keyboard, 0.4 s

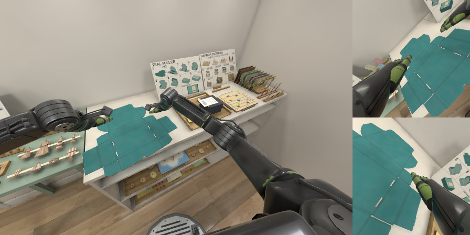R -86 500 505, 7 99 -10, -54 12 83, 28, tips 56 104 75, 26 140 101, 5 153 102, -18 145 97, -40 123 85. L -309 402 305, 3 100 -8, 33 -8 -94, 28, tips 56 -104 75, 26 -140 101, 5 -153 102, -17 -145 97, -40 -123 85. Base. Camera 1403, 0 69 73, 100 0 0

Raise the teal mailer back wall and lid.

L> a67 f59 s18 k1 q2
